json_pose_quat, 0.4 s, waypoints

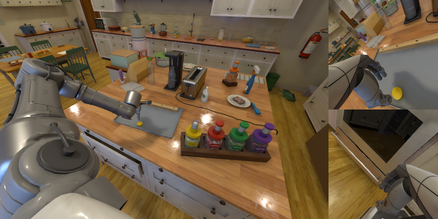R -20 -318 472, 0 0 -100, -93 -37 0, 30, tips 15 28 134, 25 74 135, 6 74 135, -11 74 131. L 545 563 1019, -1 0 -100, -61 -79 1, 48, tips 13 -19 134, 26 -83 135, 7 -83 135, -11 -44 71. Base. Head 35 40. Camera 122 51 1604, 63 44 -65, 57 -82 0
{"right": {"position": [-0.020, -0.318, 0.472], "rotation": [0.002, -0.829, 0.560, 0.000], "gripper": 0.030, "thumb": [0.015, 0.028, 0.134], "index": [0.025, 0.074, 0.135], "middle": [0.006, 0.074, 0.135], "ring": [-0.011, 0.074, 0.131]}, "left": {"position": [0.545, 0.563, 1.019], "rotation": [0.002, 0.946, -0.323, -0.002], "gripper": 0.048, "thumb": [0.013, -0.019, 0.134], "index": [0.026, -0.083, 0.135], "middle": [0.007, -0.083, 0.135], "ring": [-0.011, -0.044, 0.071]}, "base": [0.000, 0.000, 0.000], "head": [0.612, 0.699]}

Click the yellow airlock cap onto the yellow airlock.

{"left": {"position": [0.547, 0.565, 0.934], "rotation": [0.001, 0.957, -0.291, 0.000], "gripper": 0.047, "thumb": [0.013, -0.018, 0.134], "middle": [0.007, -0.082, 0.135]}}
